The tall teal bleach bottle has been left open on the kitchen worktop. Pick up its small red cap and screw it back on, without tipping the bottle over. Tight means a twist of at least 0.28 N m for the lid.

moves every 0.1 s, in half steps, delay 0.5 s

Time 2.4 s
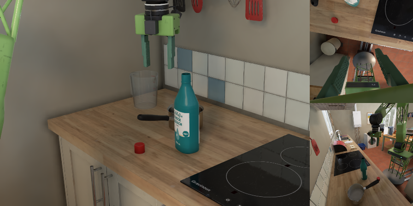C519 R501581539500600500591500459062e446458457

R474584564500484500500
R474586564500484500500
R479588560502486499500
R477590556502486499500
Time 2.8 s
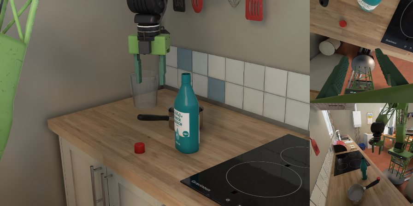C519 R495598555500600500595500470062e449466474

R480594548500484500500
R484596542501484502500
R488590532503484501500
R492580521502486499500
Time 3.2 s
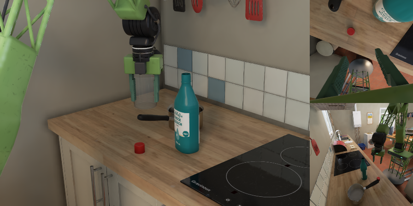C519 R489616569500600499598500481062e452476491

R494562511500488500500
R496544506500490500500
R500520500
R500504500500498500500
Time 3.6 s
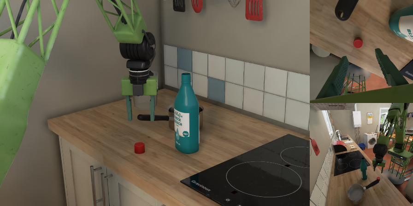C519 R486636578500600500600500493062e455487506

hold
R500500500
R499502498500498500500
R496514495500488500500
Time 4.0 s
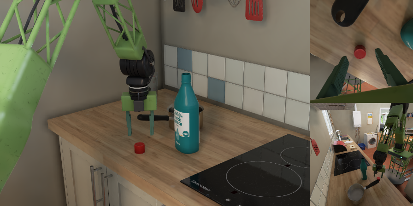C519 R485646579500600500600500500062e456493512

R491530491500478500500
R492544493500472500500
R495550494500474500500
R498546496500484500500
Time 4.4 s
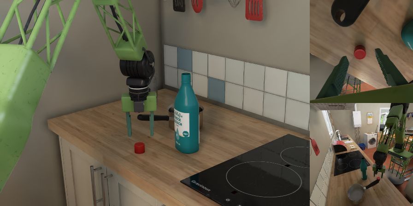C519 R485646579500600500600500501062e456493513

R499534498500494500490
R500520500
R500510500
R500502500
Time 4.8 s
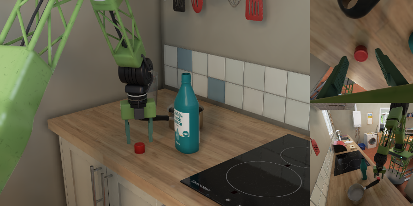C519 R484655578500600500598500519062e458497516

hold
R500500500500500500460
R500500500500500500460
R500500500502500499460
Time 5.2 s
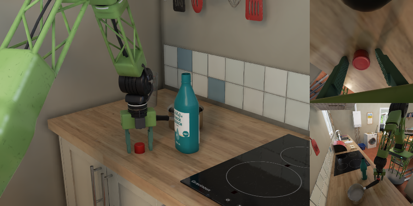C519 R483660577500600499598500521062e459500519

R500500500500500500465
R500500500500500500500
hold
hold
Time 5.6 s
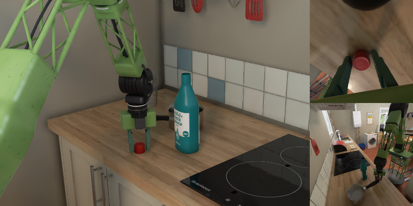C519 R483660577500600500598500521035e459500519

hold
hold
R500488500500490500500
R500476500500478500500
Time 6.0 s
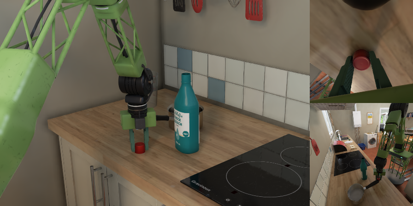C519 R483660577500600500598500521034e459500519

R500462500500470500500
R502454499500464500500
R503446501500462500500
R504442500500464500500
R504442500498464501500
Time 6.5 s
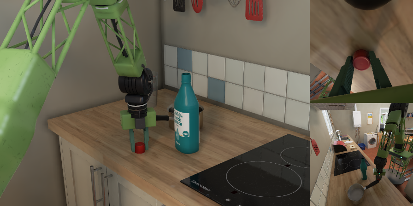C519 R483658578500600500597500526034e458498518

R505440498498462501500
R506442499500462500500
R509442500500464500500
R511442500500464500500
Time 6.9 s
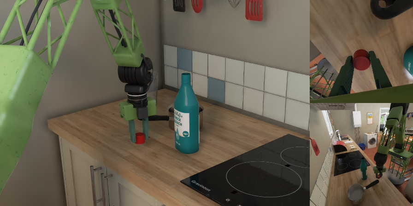C519 R484648578500600500586500550034e456492512

R511442500500464500500
R511442500500464500500
R513442499500462500500
R515442500500462500500
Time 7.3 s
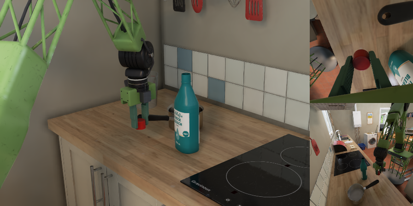C519 R485635577500600500569500572034e454486505

R517444499500464500500
R518446501500464500500
R519444498500464500500
R522444499500464500500
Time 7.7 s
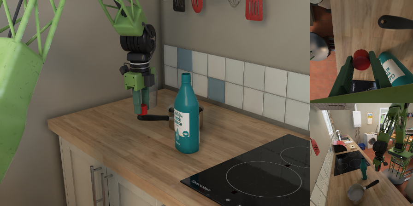C519 R487623577500600500547500588034e452481498

R523448498500462500500
R526448499500462500500
R528448498500464500500
R530450500500464500500
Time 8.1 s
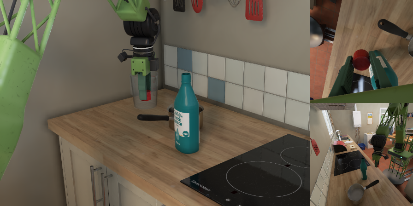C519 R491610577500600500521500598034e452477493

R535454500500464500500
R541458499500464500500
R545462497500462500500
R549472498500462500500
